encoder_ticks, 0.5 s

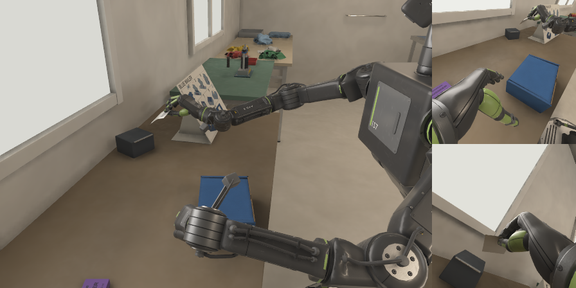R joints 58 44 -70 70 -47 -49 116, 733 -394 1004, 85 -32 -42, 39 -15 91, 0, tips 15 41 125, 20 51 125, 4 54 124, -12 51 121, -28 50 109. L joints 56 37 -42 63 101 -76 -15, 558 183 926, -38 -48 -79, -78 62 -1, 96, tips 15 12 123, 21 -106 124, 4 -106 126, -13 -107 122, -28 -105 102. Torso joints 415. Base. Camera 537 766 1435, 1 -90 -44, -100 -1 0
2711,2551,1250,2840,1516,1486,3371,0,15,41,125,20,51,125,4,54,124,-12,51,121,-28,50,109,2687,2467,1566,2768,3198,1180,1875,96,15,12,123,21,-106,124,4,-106,126,-13,-107,122,-28,-105,102,415,0,0,2048

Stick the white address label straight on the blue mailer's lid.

2711,2549,1250,2836,1515,1488,3372,0,16,52,121,20,43,122,5,52,124,-12,51,121,-28,50,109,2689,2465,1565,2764,3198,1179,1873,96,15,12,123,21,-105,124,4,-106,126,-13,-107,121,-28,-105,102,415,0,0,2048
